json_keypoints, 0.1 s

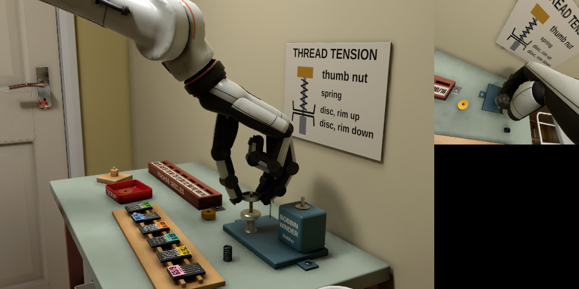R 705 -237 81, 0 0 -100, 100 -9 0, 25, tips 21 41 176, 34 87 179, 9 89 178, -14 60 80, -31 59 72. Camera 435 -875 315, 31 93 -22, 95 -31 0
{"arm": {"points": [705.0, -237.5, 201.0, 682.4, -235.4, 81.0, 727.6, -239.5, 81.0], "thumb": [21.1, 41.3, 176.1], "index": [33.5, 87.4, 178.5], "middle": [9.3, 88.8, 177.9], "ring": [-14.4, 60.1, 79.9], "little": [-31.2, 59.3, 72.3]}}

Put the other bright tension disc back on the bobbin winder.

{"arm": {"points": [704.9, -237.5, 196.0, 689.9, -236.0, 75.9, 720.3, -238.8, 76.0], "thumb": [22.2, 54.7, 172.7], "index": [32.1, 79.1, 176.2], "middle": [9.1, 83.4, 175.6], "ring": [-14.3, 59.8, 79.9], "little": [-30.6, 59.2, 72.2]}}
